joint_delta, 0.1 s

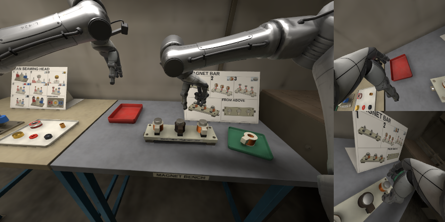R joints 123 60 -96 117 105 -110 148, 568 -219 175, -1 0 -100, 24 -97 0, 61, tips 12 13 134, 25 90 136, 7 90 135, -11 44 71. L joints 105 49 -60 96 79 -97 68, 678 86 278, 0 0 -100, -100 0 0, 104, tips 9 10 133, 25 -112 135, 6 -113 135, -11 -113 131. Torso joints 528. Camera 145 -19 394, 86 -18 -48, -20 -98 0

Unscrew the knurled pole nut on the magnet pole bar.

R537422418462552558580503t499498500i500501500m500501500r500500500 L500500500502500500502500
